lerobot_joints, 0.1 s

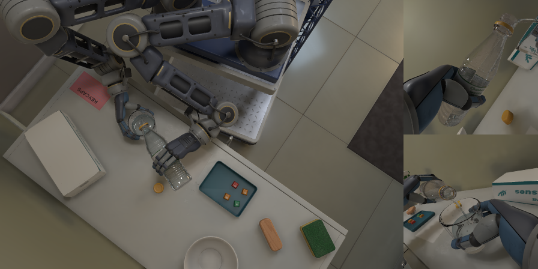R joints 36 61 3 140 109 75 -126, 542 -109 51, 12 92 -38, 99 -13 0, 69, tips 13 -2 104, 18 80 105, 4 80 105, -11 78 102. L joints -65 87 -54 145 22 -109 59, 630 4 111, 76 -27 -59, -49 36 -80, 37, tips 14 -16 104, 17 -67 105, 3 -65 106, -10 -69 102. Torso joints 540. Camera 688 136 1025, -19 -7 -98, -38 92 1
{"right_j1.pos": 36.0, "right_j2.pos": 60.8, "right_j3.pos": 3.0, "right_j4.pos": 140.1, "right_j5.pos": 108.6, "right_j6.pos": 75.3, "right_j7.pos": -125.7, "right_grip.pos": 86, "right_thumb_x.pos": 12.6, "right_thumb_y.pos": -1.6, "right_thumb_z.pos": 104.4, "right_index_x.pos": 17.7, "right_index_y.pos": 79.8, "right_index_z.pos": 105.4, "right_middle_x.pos": 3.8, "right_middle_y.pos": 80.3, "right_middle_z.pos": 105.2, "right_ring_x.pos": -10.7, "right_ring_y.pos": 78.4, "right_ring_z.pos": 102.1, "left_j1.pos": -65.4, "left_j2.pos": 87.5, "left_j3.pos": -54.4, "left_j4.pos": 144.6, "left_j5.pos": 22.0, "left_j6.pos": -108.5, "left_j7.pos": 58.9, "left_grip.pos": 46, "left_thumb_x.pos": 14.4, "left_thumb_y.pos": -16.1, "left_thumb_z.pos": 103.8, "left_index_x.pos": 17.2, "left_index_y.pos": -66.9, "left_index_z.pos": 105.3, "left_middle_x.pos": 2.9, "left_middle_y.pos": -64.5, "left_middle_z.pos": 106.5, "left_ring_x.pos": -10.2, "left_ring_y.pos": -69.0, "left_ring_z.pos": 102.2, "t1.pos": 540.2}

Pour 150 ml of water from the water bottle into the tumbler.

{"right_j1.pos": 36.0, "right_j2.pos": 60.9, "right_j3.pos": 3.0, "right_j4.pos": 140.1, "right_j5.pos": 108.5, "right_j6.pos": 75.4, "right_j7.pos": -125.7, "right_grip.pos": 67, "right_thumb_x.pos": 13.3, "right_thumb_y.pos": 29.4, "right_thumb_z.pos": 102.4, "right_index_x.pos": 17.6, "right_index_y.pos": 62.7, "right_index_z.pos": 105.6, "right_middle_x.pos": 2.8, "right_middle_y.pos": 72.3, "right_middle_z.pos": 105.2, "right_ring_x.pos": -9.7, "right_ring_y.pos": 72.4, "right_ring_z.pos": 102.1, "left_j1.pos": -65.4, "left_j2.pos": 87.4, "left_j3.pos": -54.5, "left_j4.pos": 144.6, "left_j5.pos": 21.9, "left_j6.pos": -108.5, "left_j7.pos": 58.9, "left_grip.pos": 28, "left_thumb_x.pos": 15.4, "left_thumb_y.pos": -45.0, "left_thumb_z.pos": 95.4, "left_index_x.pos": 17.3, "left_index_y.pos": -58.2, "left_index_z.pos": 104.7, "left_middle_x.pos": 3.6, "left_middle_y.pos": -49.8, "left_middle_z.pos": 102.9, "left_ring_x.pos": -9.9, "left_ring_y.pos": -65.5, "left_ring_z.pos": 102.0, "t1.pos": 540.3}
